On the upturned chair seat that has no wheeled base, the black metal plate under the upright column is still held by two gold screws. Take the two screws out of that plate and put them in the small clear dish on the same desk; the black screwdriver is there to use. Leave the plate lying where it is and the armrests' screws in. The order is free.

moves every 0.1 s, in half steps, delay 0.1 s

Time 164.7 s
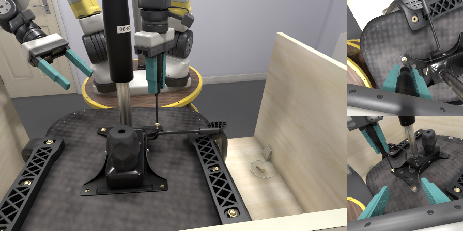C534 R433572399573557463455500411074e398481494 L487576391496600493461492408027e508480478

L502508507504394506500
L502506507504412506500
L502506505503436503500
L502506505504464501500
hold
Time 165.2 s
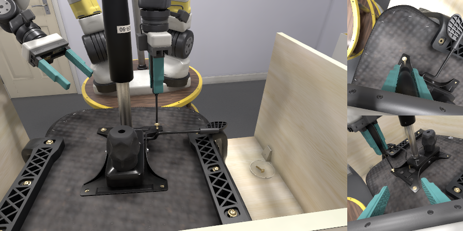C534 R433572399573557463455500411074e398481494 L487576392496600492537494407027e508480479

hold
L502500505
L502494505503502499500
L501494503501522498500
L501496503499548497500
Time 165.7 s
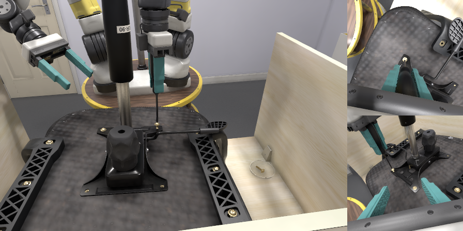C534 R433572399573557463455500411074e398481494 L487575392497600494536495407027e507480478

L501498503498576495500
L502498501496596494500
L502498501496604494500
L502498501496606494500
L500498500496606492500
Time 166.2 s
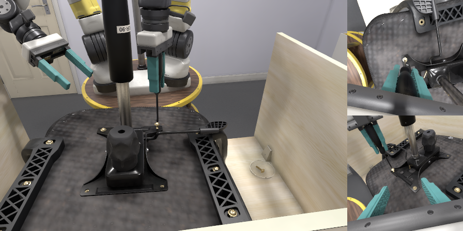C534 R433572399573557463455500411074e398481494 L487575392497600493457492410027e508480478

L500498500496606492500
L499498502498606493500
L499498502498606493500
L499498502496606494500
L499498502496608494500
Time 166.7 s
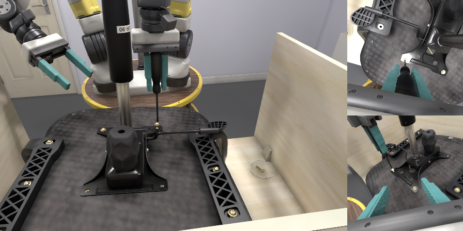C534 R433572399573557463455500411074e398481494 L487575391497600494401496487027e509480477

L499498502496608492500
L499498502496608492500
L499498504496606492500
L499498504496602494500
L499498504498586495500
